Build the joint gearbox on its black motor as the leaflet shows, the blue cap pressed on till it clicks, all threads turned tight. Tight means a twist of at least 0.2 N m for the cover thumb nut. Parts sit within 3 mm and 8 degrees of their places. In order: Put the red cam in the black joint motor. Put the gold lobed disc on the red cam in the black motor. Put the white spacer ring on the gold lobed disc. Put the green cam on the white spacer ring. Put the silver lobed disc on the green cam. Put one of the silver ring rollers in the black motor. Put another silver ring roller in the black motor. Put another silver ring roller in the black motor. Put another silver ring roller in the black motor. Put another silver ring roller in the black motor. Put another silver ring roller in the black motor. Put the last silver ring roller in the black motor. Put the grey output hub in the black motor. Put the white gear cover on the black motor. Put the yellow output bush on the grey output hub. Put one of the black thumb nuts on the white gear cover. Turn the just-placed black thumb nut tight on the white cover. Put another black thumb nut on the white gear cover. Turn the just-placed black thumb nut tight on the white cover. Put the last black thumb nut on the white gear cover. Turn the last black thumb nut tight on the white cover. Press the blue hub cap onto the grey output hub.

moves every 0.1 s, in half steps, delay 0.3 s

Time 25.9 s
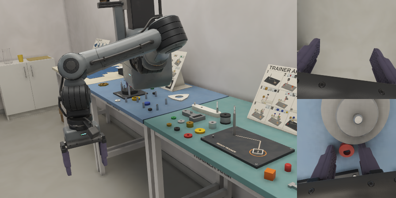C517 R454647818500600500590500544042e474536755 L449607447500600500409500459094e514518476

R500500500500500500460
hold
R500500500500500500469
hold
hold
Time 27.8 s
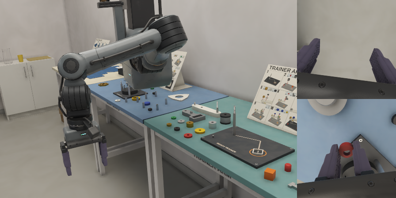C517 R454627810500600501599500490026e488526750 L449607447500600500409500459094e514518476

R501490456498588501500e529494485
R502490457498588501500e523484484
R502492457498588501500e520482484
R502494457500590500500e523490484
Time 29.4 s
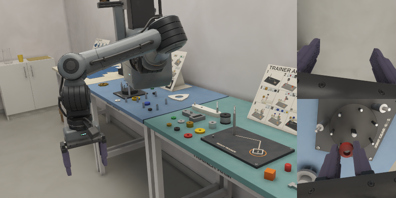C517 R455622779501600500438500422026e496506737 L449607447500600500409500459094e514518476

R500530486498532501500e487506509
R500524493500516500500
R501510497
hold
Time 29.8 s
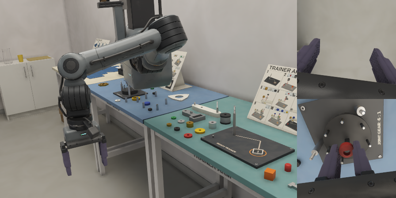C517 R455626774500600499412500453026e487498734 L449607447500600500409500459094e514518476

hold
R498504504
R497508507
R497508507500502500500
R499508506
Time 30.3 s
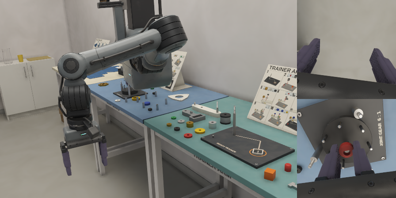C517 R455628773500600499410500457026e486499736 L449607447500600500409500459094e514518476

R499508503
R500508500
hold
hold
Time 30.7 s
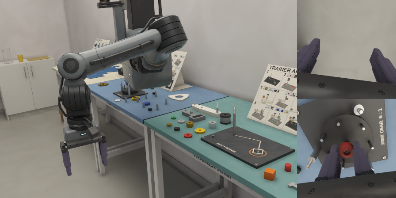C517 R455630774500600499409500457026e486501737 L449607447500600500409500459094e514518476

hold
R500508500
R500516500
R500520500
R500520500
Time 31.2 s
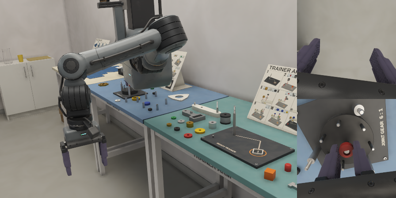C517 R455631774500600499410500457026e486502738 L449607447500600500409500459094e514518476

R500518500
R500516500
R499512498
R499508498
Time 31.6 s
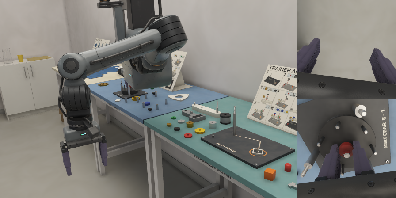C517 R455635774500600499410500457026e485504740 L449607447500600500409500459094e514518476

R500504500
hold
hold
R500502500500500500510
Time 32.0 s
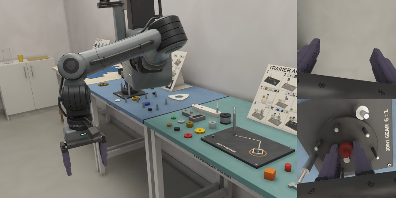C517 R455638774500600500410500457026e484506741 L449607447500600500409500459094e514518476

hold
hold
hold
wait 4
R500488500
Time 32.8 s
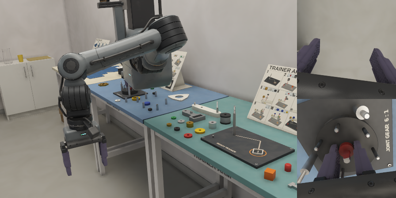C517 R455638774500600499410500457035e484506741 L449607447500600500409500459094e514518476

R500466500
R500452500
R500450500
R500450500
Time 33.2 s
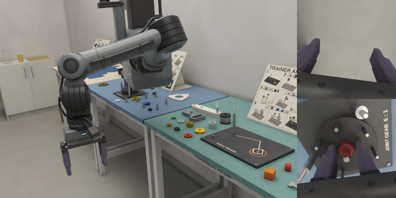C517 R455636774500600499410500457036e485506741 L449607447500600500409500459094e514519476

R499448503501498502540e470448467
R491452511504486502540e424436465
R478456525507470503540e406446470
R463468548513448505540e421472484
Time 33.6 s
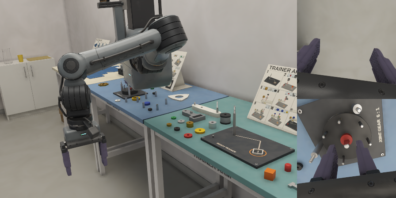C517 R455625774500600500410500457036e487499735 L449607447500600500409500459094e514518476

R450482569519426506540e446496503
R442494574524416503500e459512514
R442500577527414501500e462518519
R439504577529414497500e459524521
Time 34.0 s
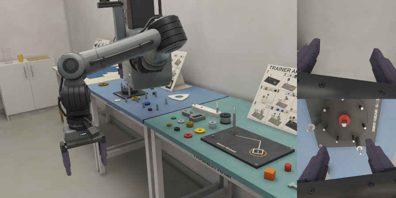C517 R450617780497600506422501437069e469487729 L449607447500600500409500459094e514518476

R440506578533414494500e457526522
R442508577535416490500e456532524
R441510580535418488500e454536525
R440512578537420484500e452542526
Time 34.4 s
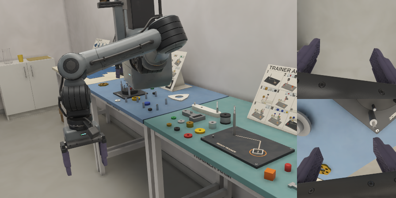C517 R435616799487597522485520403094e460491733 L449607447500600500409500459094e514518476

R440512578541420481500e451546524
R442516577543422478500
R442518577544424476500
R442518577545426474500
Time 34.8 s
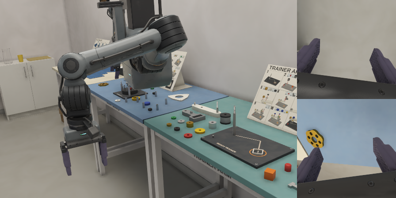C517 R422619817479590537547543423094e449499738 L449607447500600500409500459094e514518476

R442520577547430470500
R441526580549432466500
R442530577551434465500
R445536572550440463500
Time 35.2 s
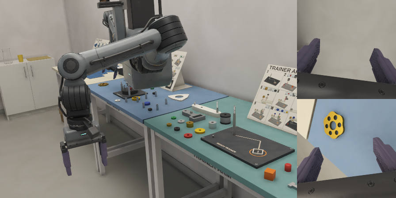C517 R411622832471582549583547471094e439512744 L449607447500600500409500459094e514518476

R451542566547448465500
R464542549536462475500
R480540531523478484500
R490528514512490492500
